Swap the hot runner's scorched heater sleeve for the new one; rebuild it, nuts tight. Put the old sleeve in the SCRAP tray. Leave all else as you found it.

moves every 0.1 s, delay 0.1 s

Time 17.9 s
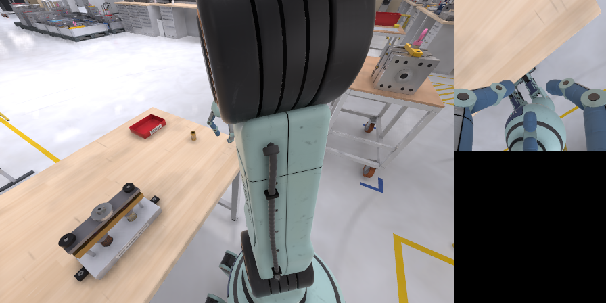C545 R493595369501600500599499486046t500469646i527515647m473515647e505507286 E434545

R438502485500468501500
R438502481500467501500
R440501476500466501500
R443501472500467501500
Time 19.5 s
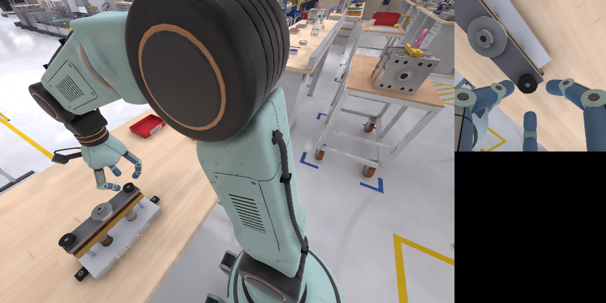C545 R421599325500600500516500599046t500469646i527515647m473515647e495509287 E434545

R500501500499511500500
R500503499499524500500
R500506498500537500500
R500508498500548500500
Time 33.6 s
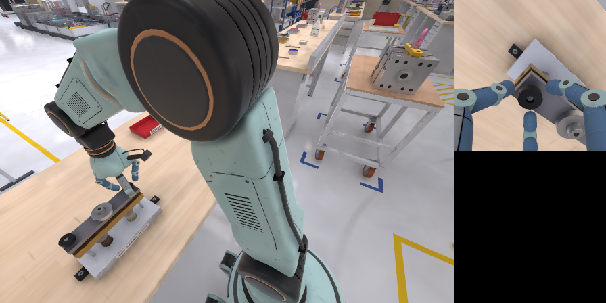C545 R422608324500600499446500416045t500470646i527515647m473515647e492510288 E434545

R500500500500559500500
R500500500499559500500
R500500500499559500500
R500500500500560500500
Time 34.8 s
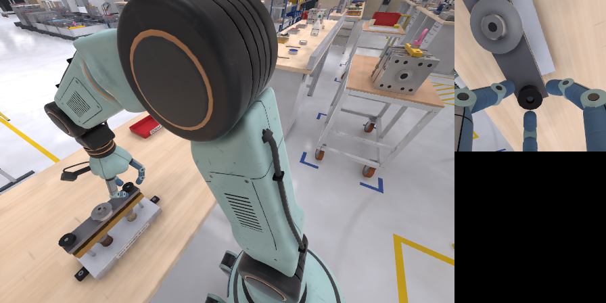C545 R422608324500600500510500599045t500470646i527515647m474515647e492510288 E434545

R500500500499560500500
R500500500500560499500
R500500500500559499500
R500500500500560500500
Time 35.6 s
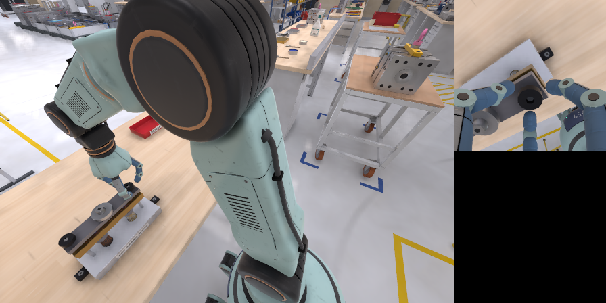C545 R422608324500600500598500479045t500470646i527515647m474515647e492510288 E434545

hold
hold
R500500500500496500500t500505501i494497500m506497500
R500500500500491500500t500504499i495497498m505497498
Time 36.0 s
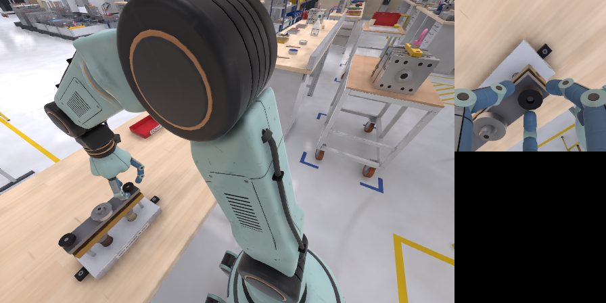C545 R422608324500600500597500475045t500470646i527515647m474515647e492510288 E434545

R500500500500486500500t500516494i479488490m521488490
R500500500500480500500t500505500i496498500m504498500
R500500500500472500500t500500502i504503502m496503502
R500499500500464500500t500508497i487492494m514493494
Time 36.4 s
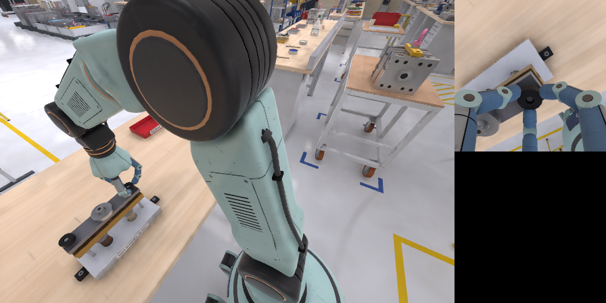C545 R422608324500600500600500500028t500478645i519511645m481510645e492510288 E434545

R500500500500454500500t500524486i469482478m531482478
R500500500500445501500t500534476i460477463m540477462
R500499500500441501500t500529481i465480470m536480469
R500499499501440500500t500531478i463479466m539478464
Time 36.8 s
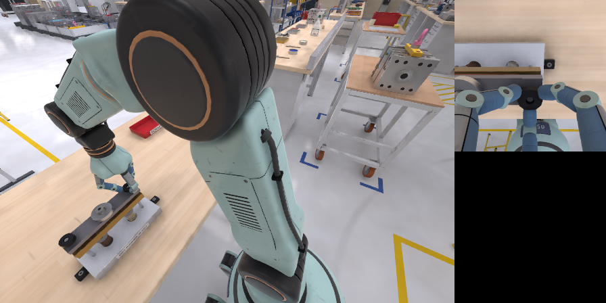C545 R422608324500600499574501567023t500480644i517508644m483510644e492510288 E434545

R500499499501441500500t500531479
R501499500500440500500i462480467
R501499500500441500500t500530480
R500499500500441501500
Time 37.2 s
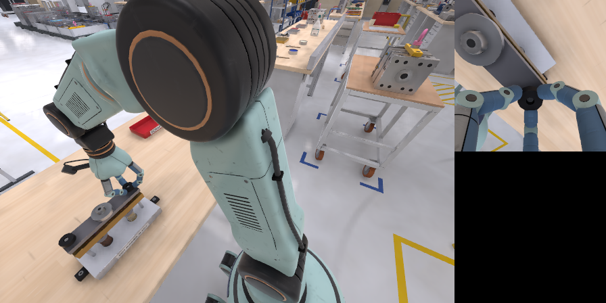C545 R422608324500600500495500600023t500480644i517508644m483511644e492510288 E434545

R500499500500440501500
R500499501500440500500
R500499501500439500500i461481466m538476465
R500499501500440500500
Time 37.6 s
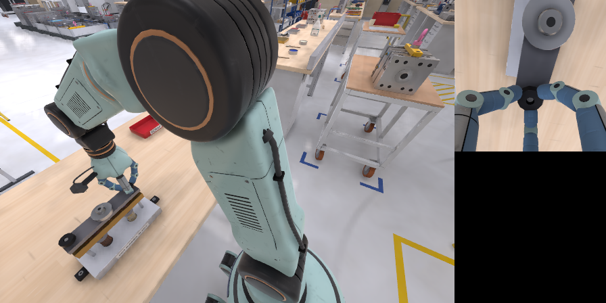C545 R422608324500600500419500559023t500480644i517508644m483511644e492510288 E434545

R500499501500440500500
R500499501500440500500
R500499501500441500500
R500499501501441500500
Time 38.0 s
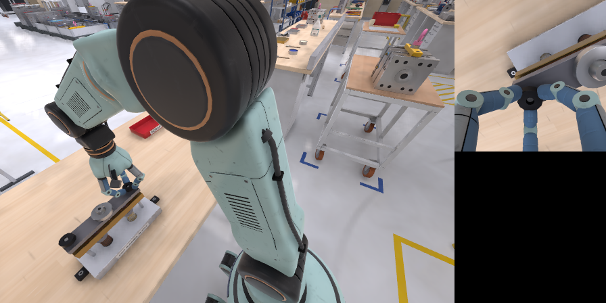C545 R422608324500600499404500473023t500480644i517509644m483510644e492510288 E434545

R499499500501440501500
R499499500500440500500i461482466m538476464
R499499501500441500500
R499499500500440500500
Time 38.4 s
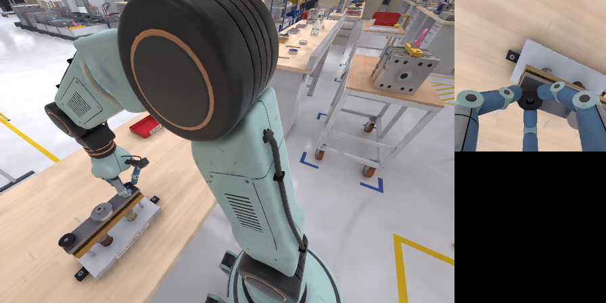C545 R422608324500600499461500408023t500480644i517509644m483510644e492510288 E434545

R499499500501441501500
R499499500501440501500
R499499499500442500500
R499499499500449500500
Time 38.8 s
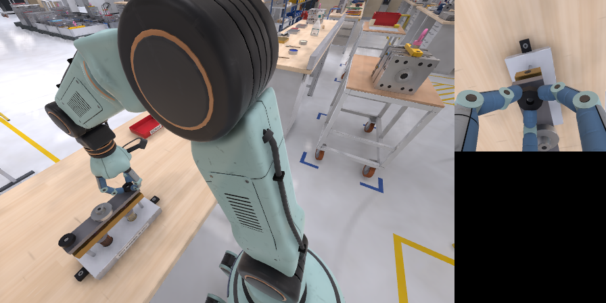C545 R422608324500600500546500411023t500480644i516509644m482510644e492510288 E434545

R499499499500468500500
hold
hold
R500499499
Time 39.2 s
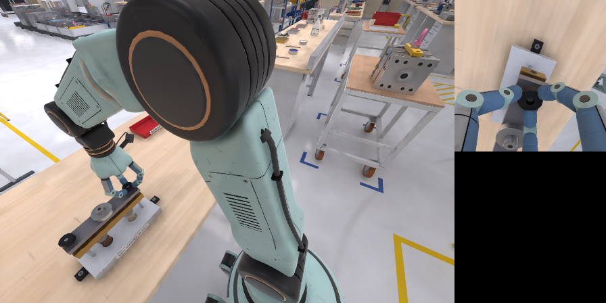C545 R422608324500600499576499435023t500480644i516509644m482510644e492510288 E434545

Rt500523486i469485477m531480475
R500499499500504500500t500508496i488494494m512492494
R500499499500509500500t500499500i501500500m499500500
R499499499500514500500t500498500i502502500m498501500
R499499500500520500500t500497500i503503500m496502500
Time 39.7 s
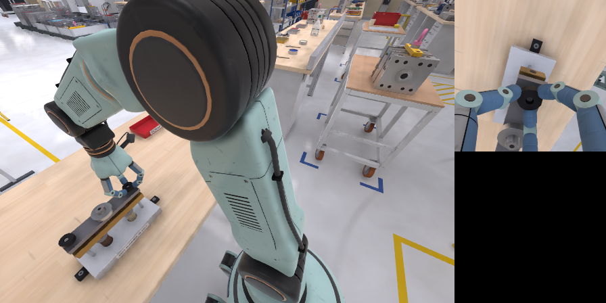C545 R422608324500600499572499431026t500478644i518509644m482510645e492510288 E434545

R500500500500528500500m497501500
R500500500500536500500t500499500
R500500500500546500500
R500500500500555500500t500498501i503502501m497502501
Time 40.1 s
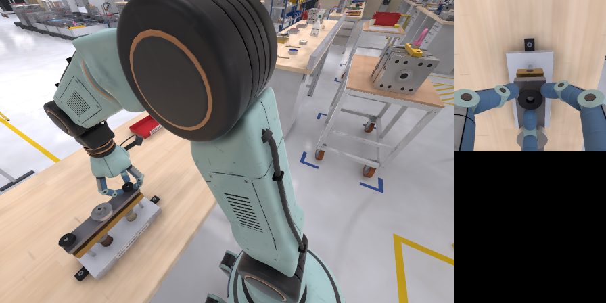C545 R422608324500600499531499405032t500476644i521512644m478512645e492510288 E434545

R500500500500559500500t500496501i504503501
R500500500500559500500t500495502i504503502m497503502
R500500500499561499500m497502501
R500500500499559499500t500498501i502501501
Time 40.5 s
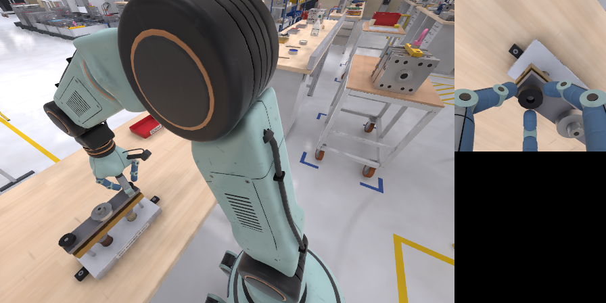C545 R422608324500600500456500410040t500472645i524514645m476514646e493510288 E434545

R500500500500560500500t500499500
R500500500500560500500t500499500
R500500500500559500500
R500500500499560500500
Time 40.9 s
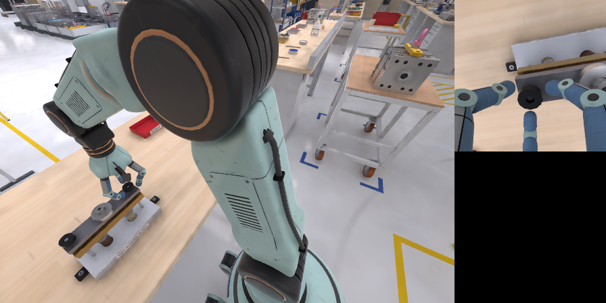C545 R422608324500600500402500478044t500470646i526515646m474515646e492510288 E434545

R500500500499560500500
R500500500500560500500
R500500500500560500500
R500500500499559500500
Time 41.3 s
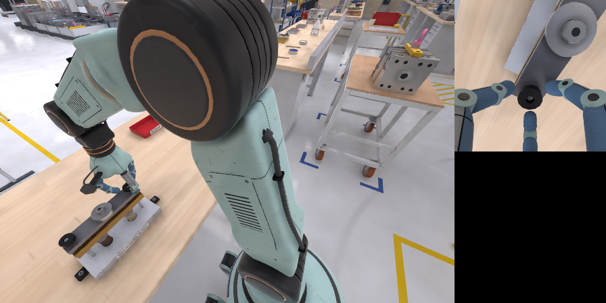C545 R422608324500600500422500562044t500470646i526515646m474515646e492510288 E434545

R500500500499560500500
R500500500500559499500
R500500500500559499500
R500500500500560500500
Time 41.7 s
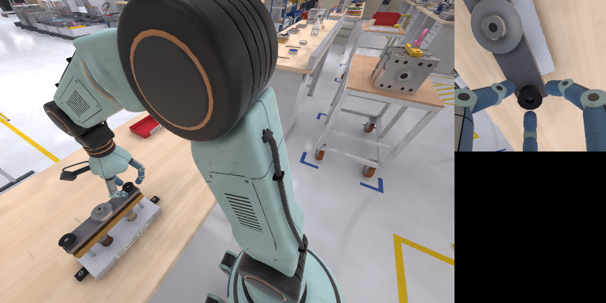C545 R422608324500600500510500599044t500470646i526515646m474515646e492510288 E434545

R500500500500560500500
R500500500500559500500
R500500500500560500500
R500500500500560500500
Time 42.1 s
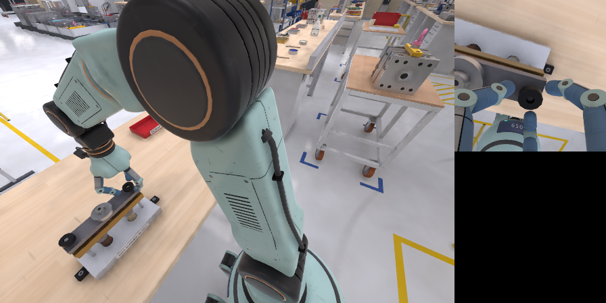C545 R422608324500600500577500564044t500470646i526515646m474515646e492510288 E434545

R500500500500558500500
R500500500500551500500
R500500500500532500500
R500500500500511500500
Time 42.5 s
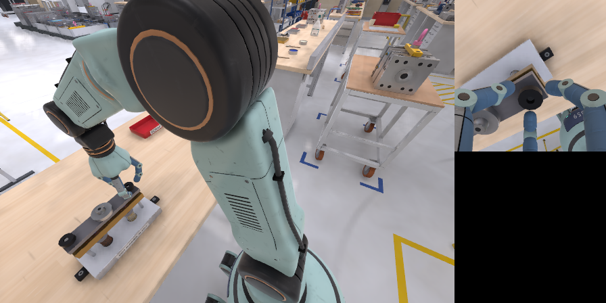C545 R422608324500600500598500479044t500470646i526515646m474515646e492510288 E434545

hold
hold
R500500500500496500500t500505500i495497500m505497500
R500500500500491500500t500503499i495497499m505497499
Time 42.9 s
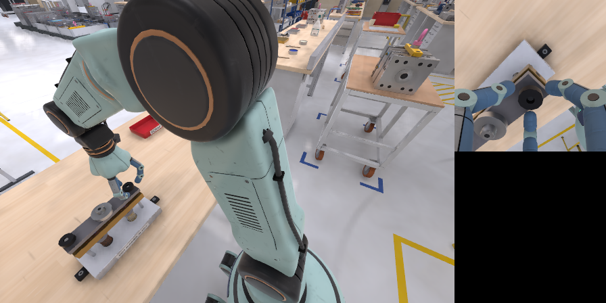C545 R422608324500600500597500475044t500470646i526515646m474515646e492510288 E434545

R500500500500486500500t500516494i480488491m521488491
R500500500500480500500t500504500i496498500m504498500
R500500500500472500500i503502502m497502502
R500500500500464500500t500506498i488493495m512494495
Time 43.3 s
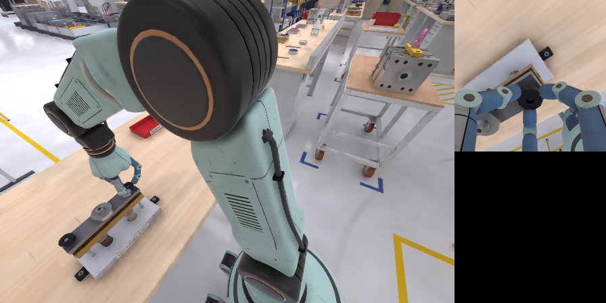C545 R422608324500600500600500500028t500478645i519511646m481510645e492510288 E434545

R500500500500453500500t500522488i470482479m530483479
R500500500500445500500t500533477i460476462m541477462
R500499500500441501500t500529481i464479468m537481468
R500499500500441501500t500531479i462477465m540481465
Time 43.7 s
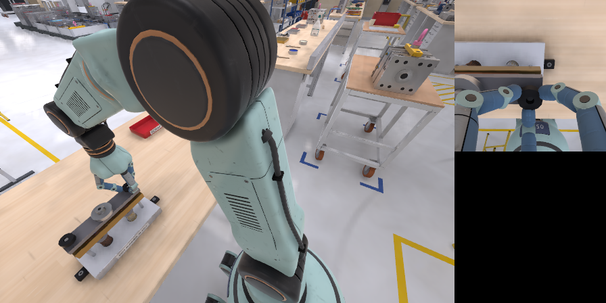C545 R422608324500600500581500559023t500480644i516510644m482507644e492510288 E434545

R500498500500440500500i463476465m541482465
R500498500501439500500t500530480i464475465m541483465
R500498500500441501500
R500498500500441501500
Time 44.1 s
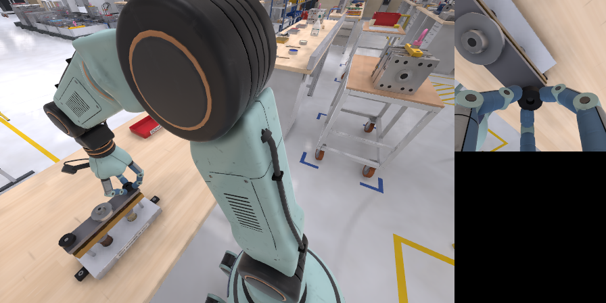C545 R422608324500600500505500600023t500481643i515512644m481506644e492510288 E434545

R500498500500439500500i464474465m542484465
R500498500501440500500
R500498500500441500500
R500498500500440500500
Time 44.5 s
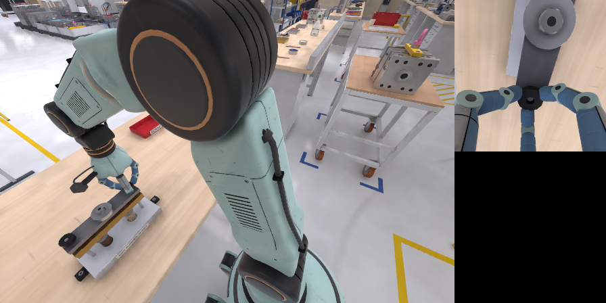C545 R422608324500600500419500558023t500481644i516511644m482507644e492510288 E434545

R500499500500440500500
R500498500500439500500
R500498500500440500500i464474464m542485464
R500499500500441501500
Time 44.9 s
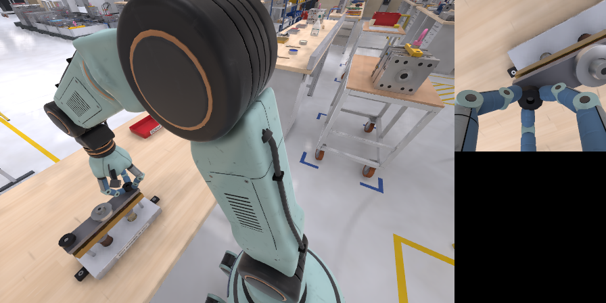C545 R422608324500600499404500473022t500480644i516511644m482507644e492510288 E434545

R500498500500440501500
R500498499501440500500
R500499499501439500500
R501498499500439500500
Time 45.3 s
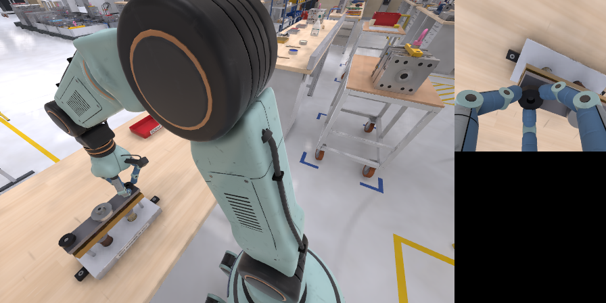C545 R422608324500600500461500408022t500480644i517510644m483508644e492510288 E434545

R501498500500440500500
R501499500501440501500
R501498500501443501500
R501498500500448500500
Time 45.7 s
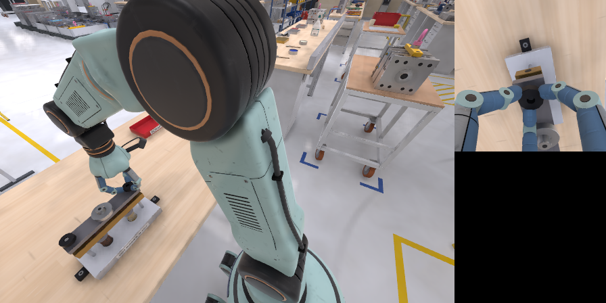C545 R422608324500600500536500407023t500481644i518510644m484509644e493510288 E434545

R501499500500469500500
R501499501500489500500
hold
hold
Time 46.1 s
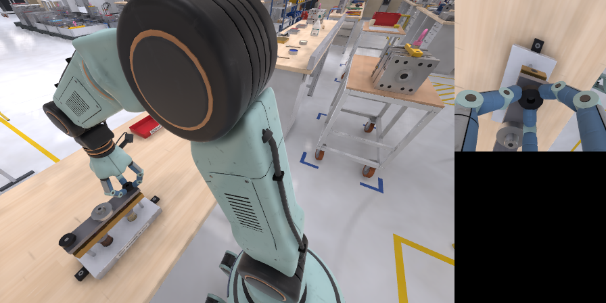C545 R422608324500600499577499436023t500481644i518510644m484509644e492510288 E434545

R501499501500504501500t500523487i469479475m533487476
R501499501500509501500t500508496i488492494m513495494
R501499501500516500500t500499500i500501500m499500500
R501499501500525500500t500497500i502502500m497501500
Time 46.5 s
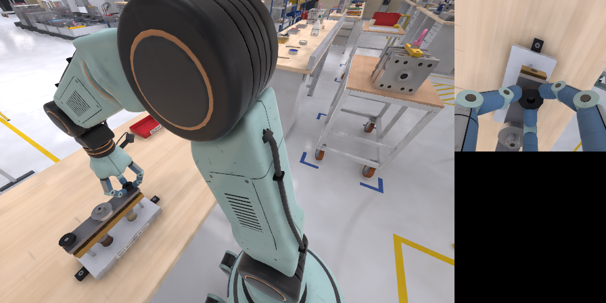C545 R422608324500600499573500432024t500480644i519509645m484509644e493510288 E434545

R501499501500536500500t500496500i503502500m497502500
R501500500500546500500
R500500500500552499500t500499500m499500500
R500500500499557499500t500501500
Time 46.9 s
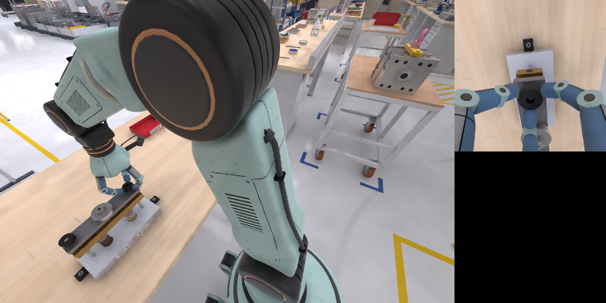C545 R422607324500600500520500402032t500475644i522512645m480512645e493510288 E434545

R500500500499559500500m499499499
R500500500500559500500t500499500i502502500m497502500
R500500500500560500500t500496502i503502501m496503501
R500500500500561500500t500495502i503502501m496503502
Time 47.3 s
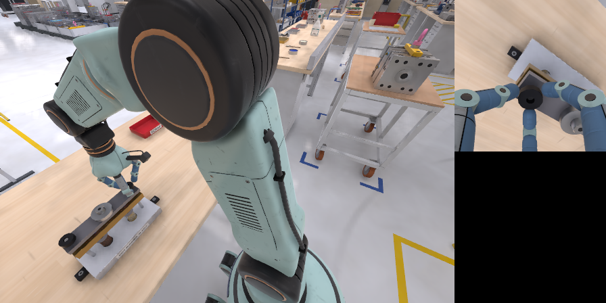C545 R422607324500600500438500421034t500475644i523513645m478512645e493510287 E434545

R500500500499561500500t500496502i503502501
R500500500499561500500t500497501m498502501
R500500500500559499500
R500500500500560499500
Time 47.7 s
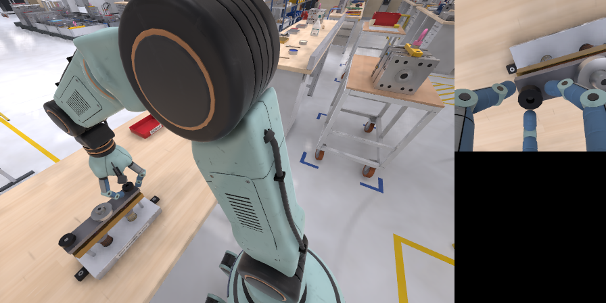C545 R422607324500600500400500501043t500470646i526515646m475515646e493510287 E434545

R500500500500560500500
R500500500499559500500
R500500500499561500500
R500500500500561500500
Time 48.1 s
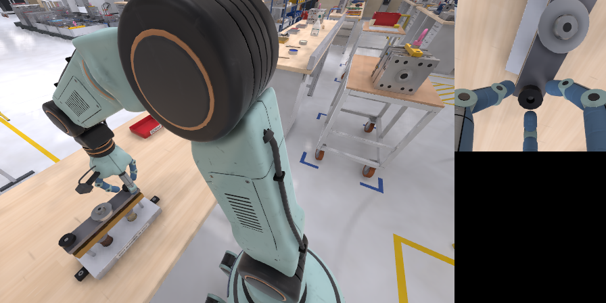C545 R422607324500600500429501570044t500470646i526515646m474515647e492510288 E434545

R500500500500559500500
R500500500500559500500
R500500500500560500500
R500500500500560500500
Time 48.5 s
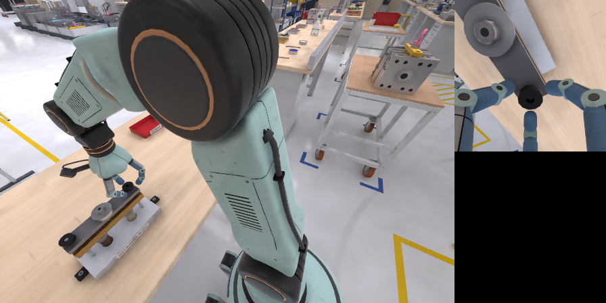C545 R422607324500600500522500597044t500470646i526515646m474515647e493510288 E434545

R500500500500557500500
R500500500500552500500
R500500500500531500500
R500500500500511500500
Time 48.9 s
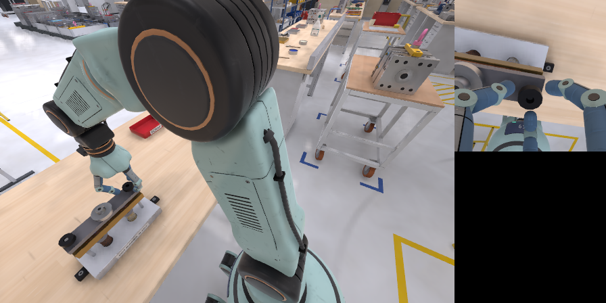C545 R422607324500600500585500553044t500470646i526515646m474515647e493510287 E434545

hold
R500500500500500500500
Rt500506500i496498500m505497500
Rt500501500i499500500m502499500
Rt500505499i494497499m506496498
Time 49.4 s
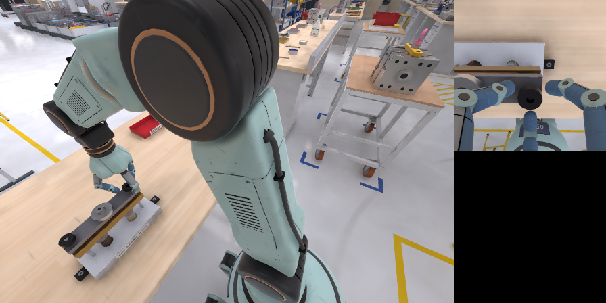C545 R422607324500600500587500549042t500471646i526515646m475515647e493510287 E434545

Rt500505500i497498500m504497500
Rt500504500
Rt500504501i497498501m503499501
Rt500503500m503499500
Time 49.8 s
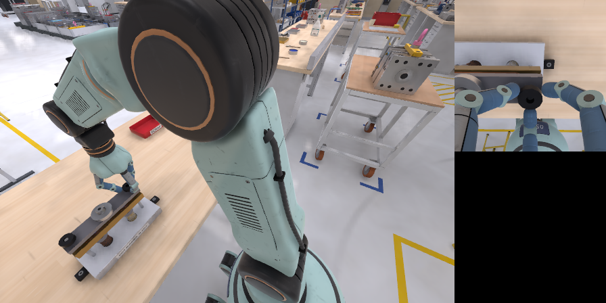C545 R422607324500600500587500550031t500477646i521512646m480511646e493510287 E434545

Rt500499500i496498500
Rt500504498i496498498m505497498
Rt500508496i491495495m510494495
Rt500512495i488493493m513492493
R500500500500496500500i489494494
R500500500500491500500t500510496
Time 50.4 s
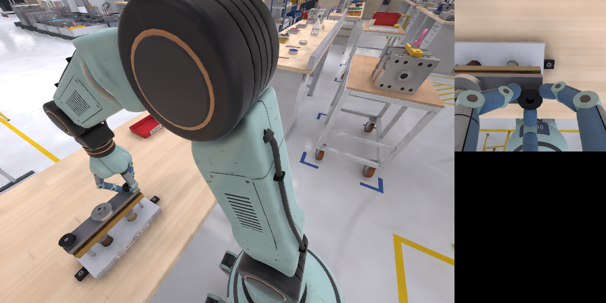C545 R422608324500600500587500550026t500479646i518510646m482510646e493510287 E434545

R500499500500484500500
R500499500500477500500i490494495
R500500500500465500500
R500499500500455500500
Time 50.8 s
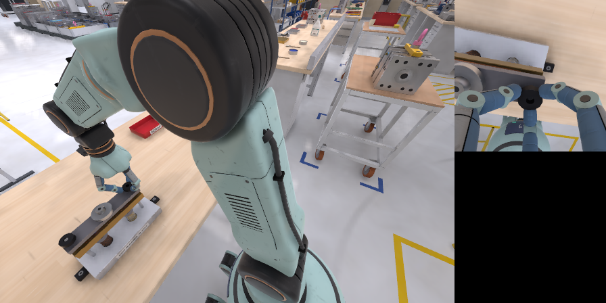C545 R422608324500600500569500573025t500479646i518510645m482510646e492510288 E434545

R500499500500447500500
R500500500500442501500
R500499500500440501500
R500499500501439500500
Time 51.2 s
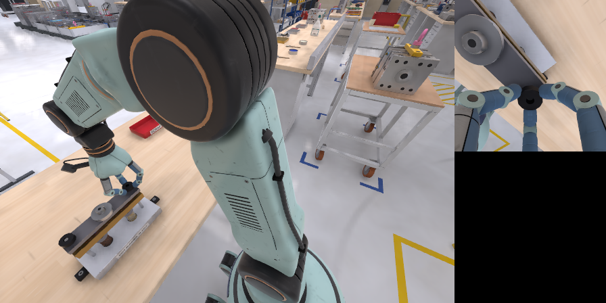C545 R422608324500600499495501600025t500479646i518510645m482510646e493510288 E434545

R500500500501441500500
R500499500500441500500
R500499500500440500500
R500500500500440500500
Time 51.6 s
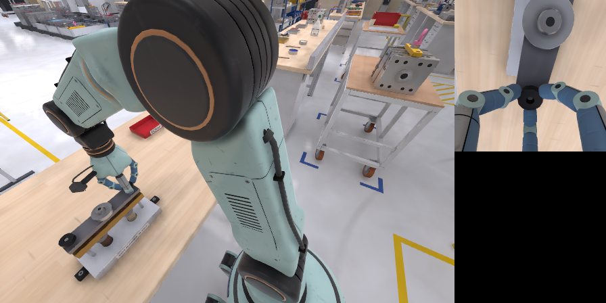C545 R422607324500600500426500568025t500479646i518510645m482510646e492510288 E434545

R500499500500441500500
R500499500500439500500
R500500500500441501500
R500499500500441501500
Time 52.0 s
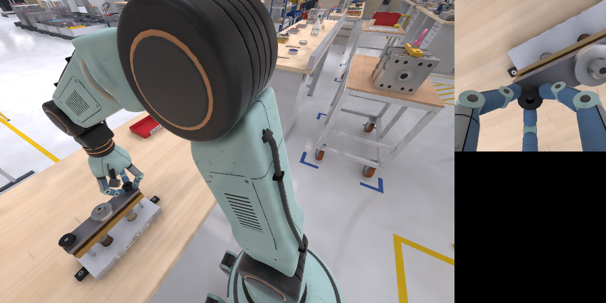C545 R422607324500600500404500474025t500479646i518510645m482510646e493510288 E434545

R500499500501439500500
R500500500501440500500
R500499500500440500500
R500499500500440500500
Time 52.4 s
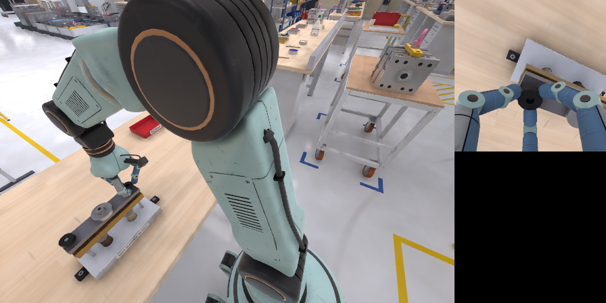C545 R422607324500600500460500408025t500479646i518510645m482510646e493510288 E434545

R500500500500439500500
R500500500500440500500
R500500500500442501500
R500500500500449501500
